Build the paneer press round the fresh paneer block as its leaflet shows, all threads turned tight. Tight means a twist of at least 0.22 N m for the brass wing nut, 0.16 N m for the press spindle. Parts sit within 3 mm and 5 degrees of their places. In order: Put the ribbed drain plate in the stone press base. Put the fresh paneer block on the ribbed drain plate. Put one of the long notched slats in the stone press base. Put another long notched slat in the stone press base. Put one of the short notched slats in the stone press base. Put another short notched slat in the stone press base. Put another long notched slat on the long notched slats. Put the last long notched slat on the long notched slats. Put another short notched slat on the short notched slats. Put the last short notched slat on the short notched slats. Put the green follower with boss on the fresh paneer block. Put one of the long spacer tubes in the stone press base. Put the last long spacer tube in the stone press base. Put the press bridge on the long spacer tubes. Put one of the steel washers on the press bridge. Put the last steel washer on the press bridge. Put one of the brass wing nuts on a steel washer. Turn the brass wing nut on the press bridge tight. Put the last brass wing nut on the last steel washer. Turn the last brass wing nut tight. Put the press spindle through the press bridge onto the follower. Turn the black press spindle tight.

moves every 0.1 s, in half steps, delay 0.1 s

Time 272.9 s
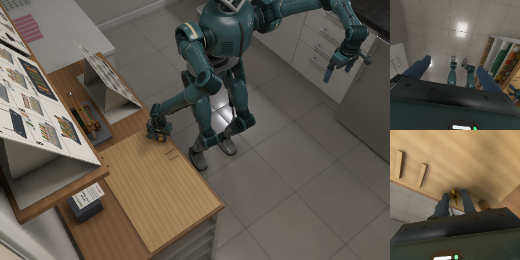C554 R460847489501600500402501522021e514740484 L649754507500600499414500450110e646712581

hold
hold
hold
R500496500
R498488499
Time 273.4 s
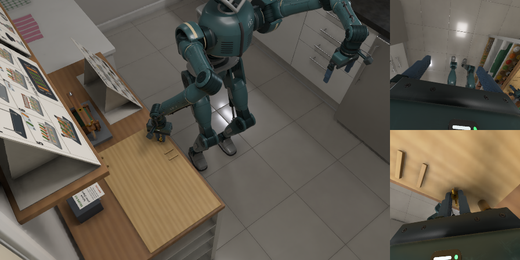C554 R460847489501600500402501522016e514740484 L649754507500600499414500450110e646712581

R492470501500502500500
R479452503500506500500
R462432505500510500500e481454507
R448418506500514500500
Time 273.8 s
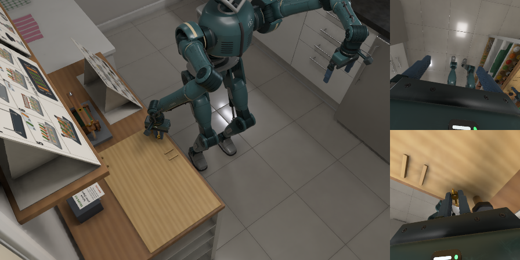C554 R455838489501600500403501525016e512734485 L649754507500600499414500450110e646712581

R435408509500516500500
R429404513500518500500
R426404516500520500500
R426404519500520500500
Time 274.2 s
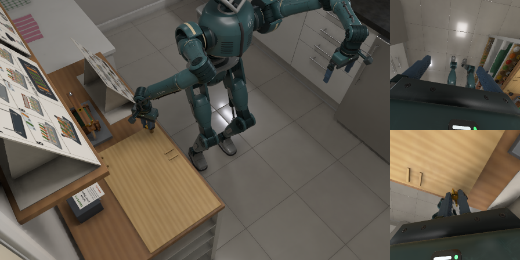C554 R441818492501600500407501538016e506724487 L649754507500600499414500450110e646712581

R427404522500518500500
R429404526500518500500
R429404529502520501500
R431402533502520501500
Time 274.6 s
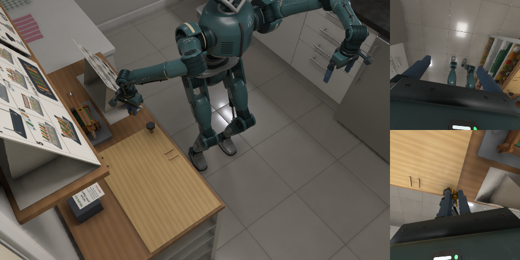C554 R427798497501600500413501550016e497718489 L649754507500600499414500450110e646712581

R435404537500520500500
R440410544500520500500
R438426555500524500500
R436446564500528500500
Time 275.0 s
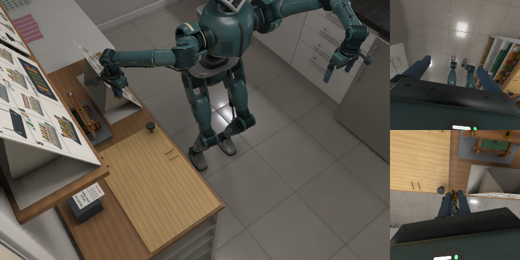C554 R414779506501600500422501563016e486713492 L649754507500600499414500450110e646712581

R425470571500532500500
R416490573500534500500
R404502571500536500500
R399508564502536501500
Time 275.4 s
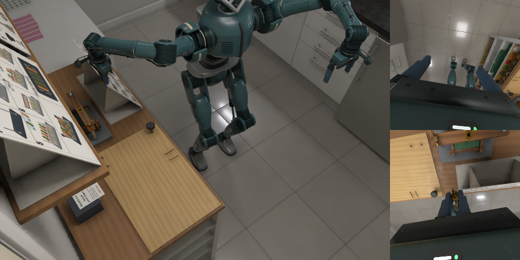C554 R396775521502600499440502580016e466713496 L649754507500600499414500450110e646712581

R405508554502534501500
R417508543500528503500
R439504530500520503500
R461502519499512502500
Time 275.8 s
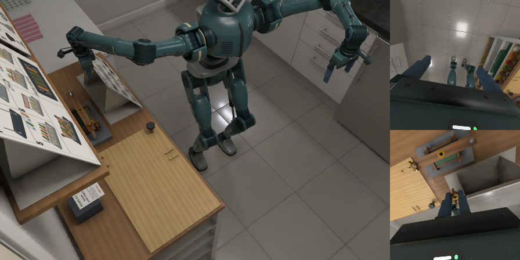C554 R379777530502600500458500591016e449719503 L649754507500600499414500450110e646712581

R482500509
hold
R500500500502500501500
hold
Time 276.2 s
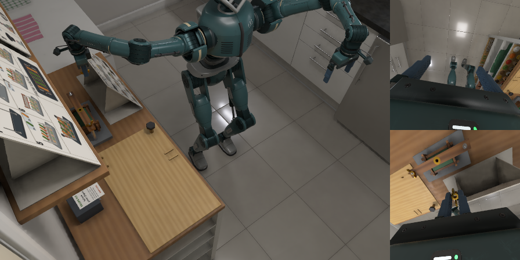C554 R377777532501600500460501591016e447720504 L649754507500600499414500450110e646712581

hold
B499499500
B493497503
B481493510
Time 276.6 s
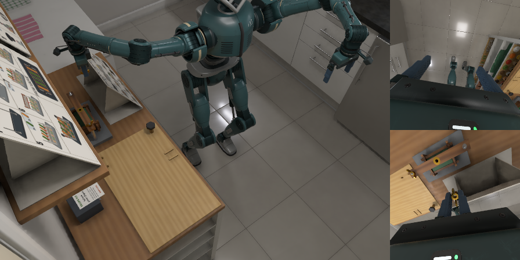C554 R377777531501600500459500591016e446720504 L648754507500600499414500449110e645712582

B467489517
B455484523
B446481526
B441478529
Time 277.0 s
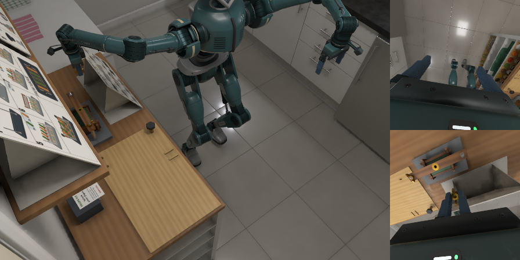C554 R367777534501600500454500589016e438720511 L640754526500600499417500444110e632712600

B440478530
B443479529
B449481526
B458485522
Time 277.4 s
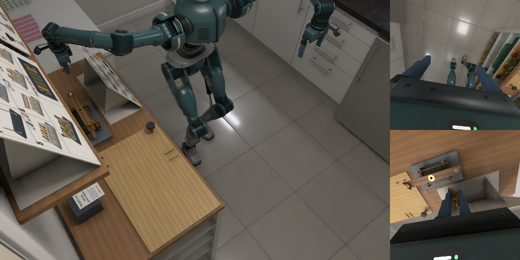C554 R352777536501600500447500585016e426720519 L625754551501600499422500438110e611712624

B470489516
R502498499 B484494509
hold
hold
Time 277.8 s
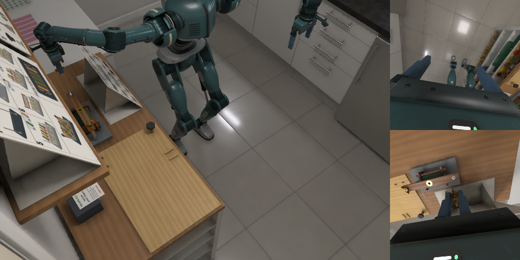C554 R347777536501600500444501583016e421720521 L619754560501600499424500435110e603712632

hold
hold
hold
hold
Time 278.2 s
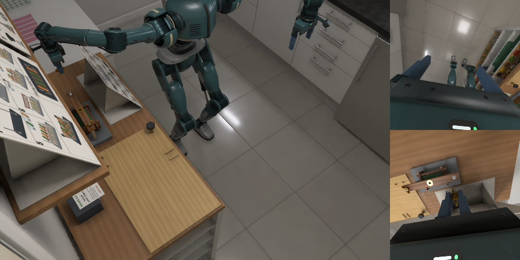C554 R348777536501600500444500583016e421720521 L620754559501600499424500435110e604712632

hold
R500510500
R500526500
R500548500
R500568497
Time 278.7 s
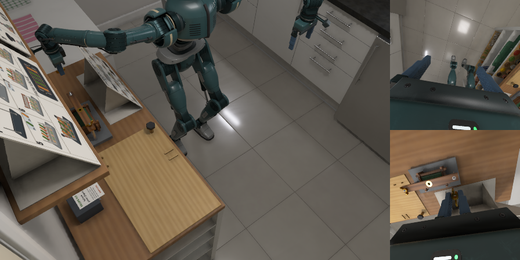C554 R348782536501600500444500583016e421721521 L620754559501600499424500435110e604712632

R500586497
R500596497
R500592497
R500578497
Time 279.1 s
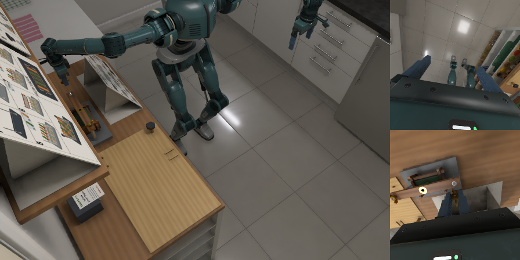C554 R348801535501600500444500583016e418726520 L620754559501600499424500435110e604712632

R500556497
R502534499
R500516500
hold
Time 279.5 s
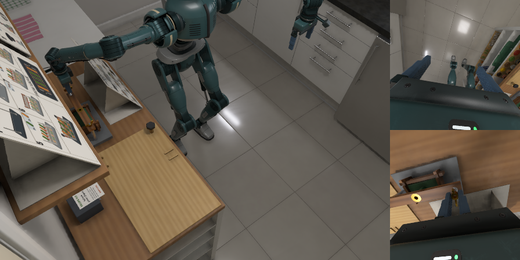C554 R348809535501600500444500583016e416728520 L620754559501600499424500435110e604712632

hold
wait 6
R502500499
hold
hold
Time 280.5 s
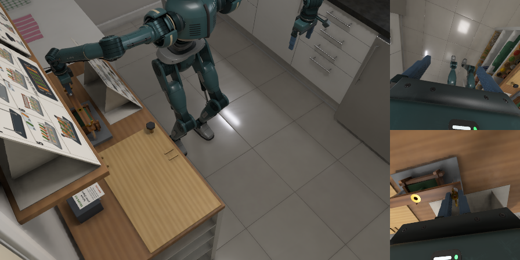C554 R348809535501600500444500583016e417728520 L620754559501600499424500435110e604712632

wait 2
R503502500
R503506500
R503510500
R500512500
R500512500
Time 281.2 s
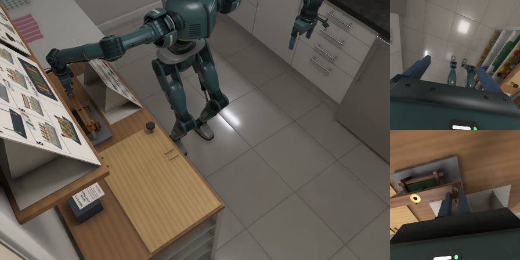C554 R349811535501600500444500583016e416728520 L620754559501600499424500435110e604712632

R500514500
R500516500
R500512500
R502506499
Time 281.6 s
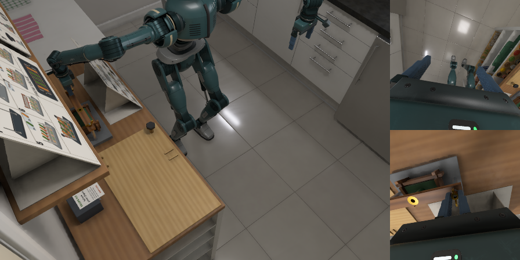C554 R348814535501600500444500583016e416729520 L620754559501600499424500435110e604712632

R502502499
hold
hold
R502502499500548500500
R502502499500596500500
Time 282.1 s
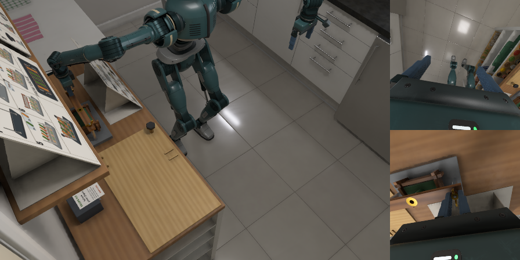C554 R348814535501600500446500584016e416730520 L620754559501600499424500435110e604712632

R502502499500620500500
R502502499500622500500
R502502499500622500500
R502502499500622500500
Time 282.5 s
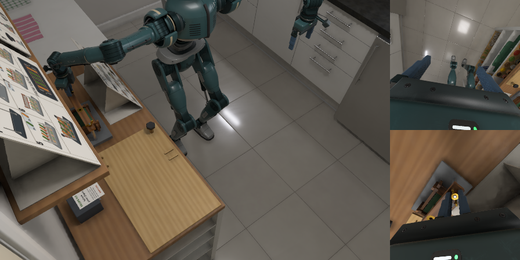C554 R348814535501600501527499596016e417733518 L620754559501600499424500435110e604712632

R502502499500622500500
R502502499500622500500
R502502499500622500500
R503502500500614500500
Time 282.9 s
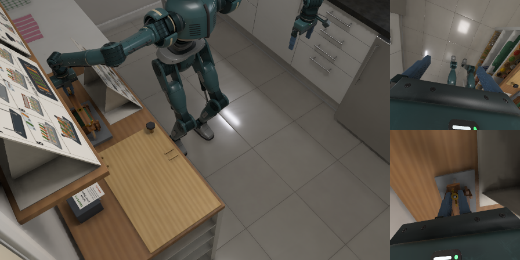C554 R348814535501600501591499541016e417736517 L620754559501600499424500435110e604712632

R503502500500572500500
R503502500499528498500
hold
hold
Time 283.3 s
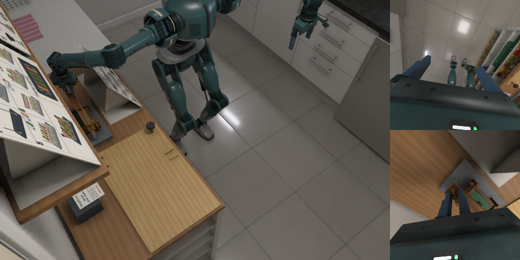C554 R348814535501600500600499499016e417737516 L620754559501600499424500435110e604712632

R503502500500500500534
hold
hold
hold
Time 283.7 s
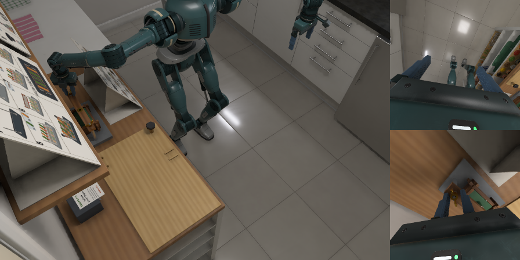C554 R348814535501600500600499498035e418737516 L620754559501600499424500435110e604712632

R500500500
hold
R497500497500498500500
R487498482500488500500
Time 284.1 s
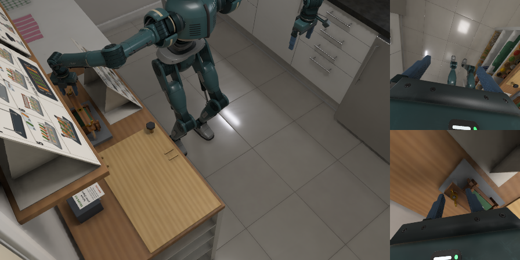C554 R348814535501600500600499499050e417737516 L620754559501600499424500435110e604712632

R476498465500476500500
R468500464502470499500
R464500473500470500500
R464500488500472500500
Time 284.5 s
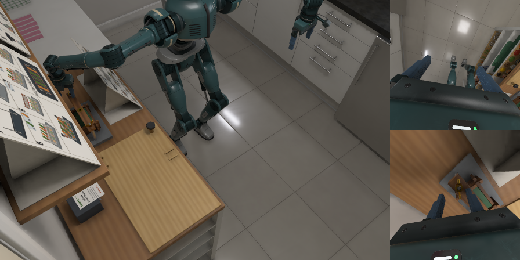C554 R343814529501600501599499515050e414739518 L620754559501600499424500435110e604712632

R467500501498472501500
R473500517500470500500
R480500529500470500500
R493500535500470500500
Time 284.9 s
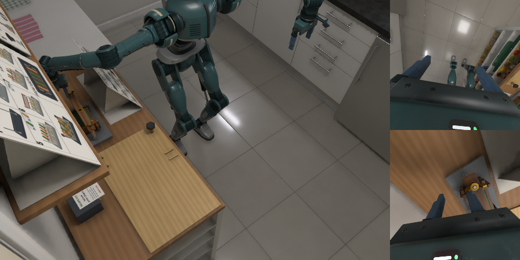C554 R337814530502600501593498536051e409742521 L620754559501600499424500435110e604712632

R502500537498470501500
R517500527500470500500
R530500514500470500500
R540500501501470502500
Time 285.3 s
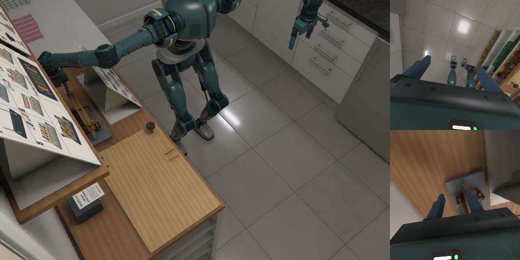C554 R339814535501600500584499555049e410740520 L619754559501600499424500435110e604712632

R545500488500470500500
R542500472502470499500
R536500462502472499500
R524500457500472500500
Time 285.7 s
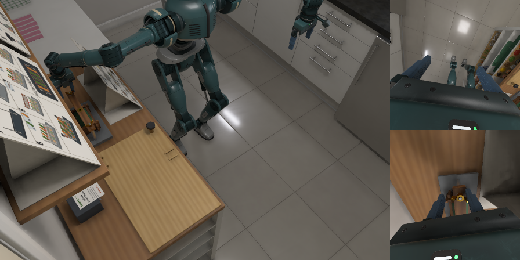C554 R347814532501600501570499571050e417735517 L619754559501600499424500435110e604712632

R509500458499470498500
R492500465499470498500
R480500473500472500500
R470500483500472500500
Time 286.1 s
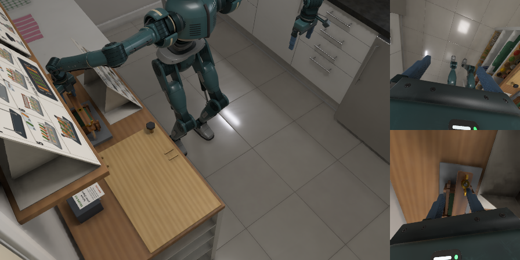C554 R348814525501600500553499585051e418735517 L620754559501600499424500435110e604712632

R466500497500470500500
R468502514500470500500
R474502525498470501500
R486500533500470500500
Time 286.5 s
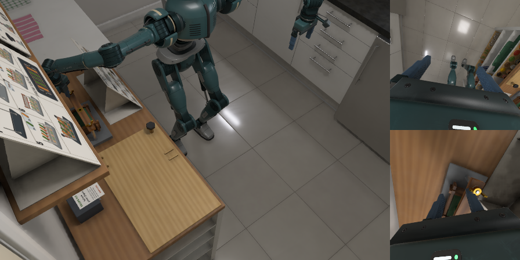C554 R342814525501600501534499594050e412737519 L620754559501600499424500435110e604712632

R501500533500470500500
R519500529501472502500
R533500527501472502500
R545500517500470500500
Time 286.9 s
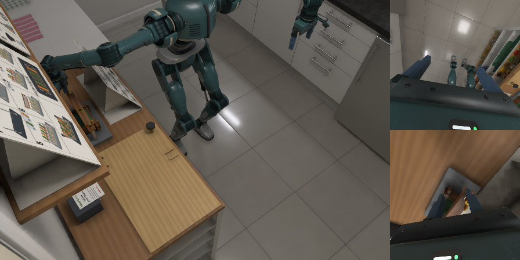C554 R343815531500600501514499599049e414735519 L620754559501600499424500435110e604712632

R552500506500470500500
R552500493502470499500
R544500481502472499500
R528500471500472500500
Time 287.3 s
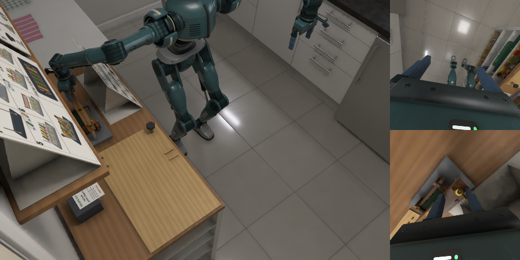C554 R353815531500600500492500600050e421730517 L620754559501600499424500435110e604712632

R513500468500470500500
R497500466499470498500
R484500469499470498500
R472500479500470500500
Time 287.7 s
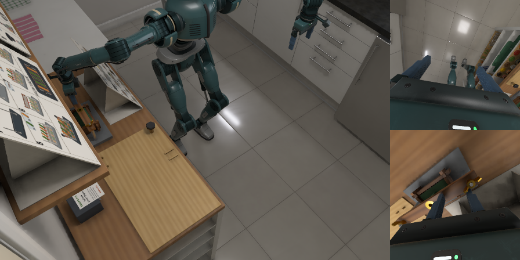C554 R354815525501600500471500596051e422729516 L620754559501600499424500435110e604712632

R465500490500470500500
R466500503500470500500
R471502519500472500500
R484502531500472500500
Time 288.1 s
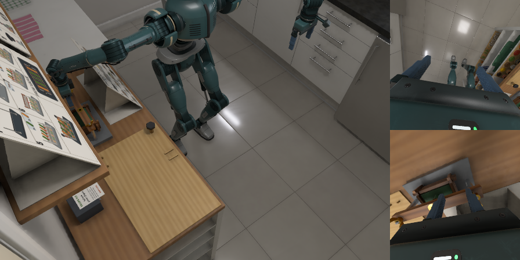C554 R348815524501600501451500587050e417731518 L620754559501600499424500435110e604712632

R498500538500470500500
R513500544501470502500
R526500543501470502500
R538500536500472500500
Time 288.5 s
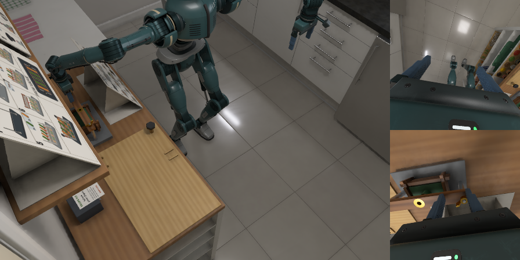C554 R349815531501600500434500575049e417729519 L619754559501600499424500435110e604712632

R542500528500474500500
R527500514500482500500
R511500504
hold
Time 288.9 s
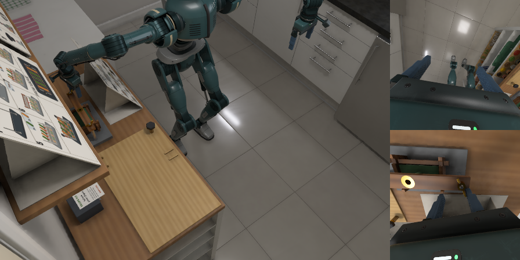C554 R355815536500600500422500563050e420725519 L620754559501600499424500435110e604712632

hold
R516500494500490500500
R528500490500478500500
R527500480500470500500
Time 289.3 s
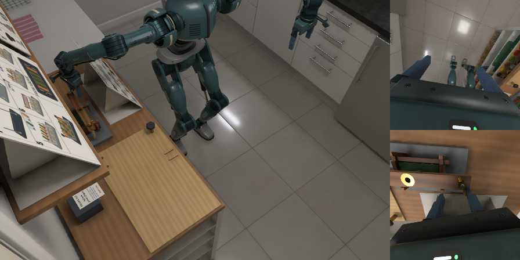C554 R357815535500600500420500559051e422724519 L619754559501600499424500435110e604712632

R517500470500470500500
R502500465500470500500
R487500466500470500500
R475500474499470498500
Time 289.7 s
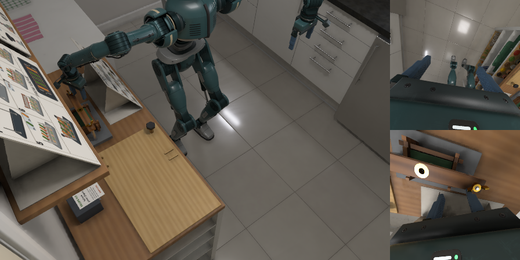C554 R359815530500600500409500541050e423723519 L620754559501600499424500435110e604712632

R470500486500470500500
R469502503500470500500
R470500517500470500500
R474500532500470500500
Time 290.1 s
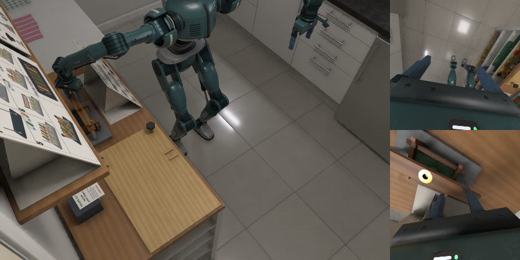C554 R354815528501600500402501520049e419725520 L620754559501600499424500435110e604712632

R482500544498470501500
R494502552498472501500
R504502551501474502500
R499500527503484500500
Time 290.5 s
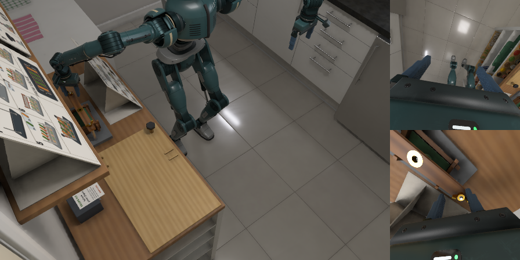C554 R351815536501600499400501499050e415724523 L620754559501600499424500435110e604712632

R491498495
R483500480
R483502480500500500500
R490502488
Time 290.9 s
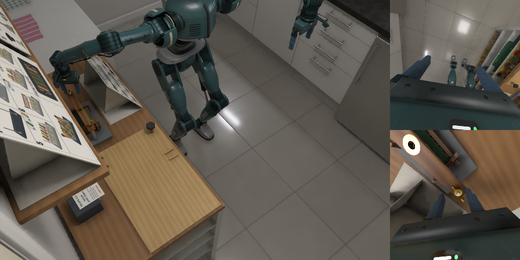C554 R349815536501600500400501494050e414725523 L620754559501600499424500435110e604712632

hold
hold
hold
R500498500500500500461
hold
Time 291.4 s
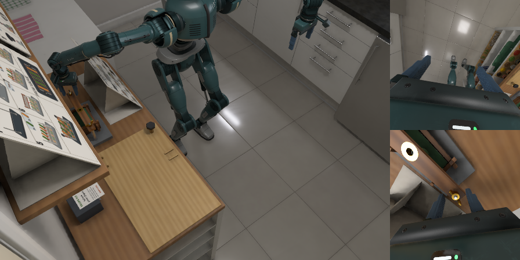C554 R348815535501600500400501494050e414726523 L620754559501600499424500435110e604712632

hold
hold
hold
hold
